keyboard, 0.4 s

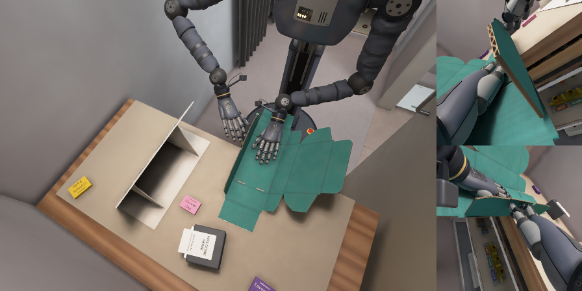R 10 936 587, 7 98 -19, 32 -20 -93, 30, tips 57 104 74, 29 145 92, 4 153 102, -18 145 97, -40 123 85. L 139 1000 492, -16 92 -36, 35 39 85, 30, tips 55 -104 74, 27 -143 97, 4 -154 102, -18 -145 97, -40 -123 86. Base. Camera 1782, -6 89 46, 100 7 0

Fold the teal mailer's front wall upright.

R> a7 f5 w4 thumb -1 0 0 index -2 0 1 L> x15 middle 0 1 0 little 0 0 -1
